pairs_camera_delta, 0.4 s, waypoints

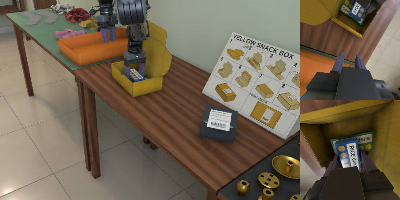R -74 -118 1393, -4 85 52, 86 -24 45, 67. L -202 -299 1448, 4 92 40, -64 33 -69, 36. Base. Camera 666, 4 -85 -52

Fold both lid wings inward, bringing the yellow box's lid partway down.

R: position x=+8 y=-39 z=-47 grip=+9 | L: position x=+0 y=+0 z=+0
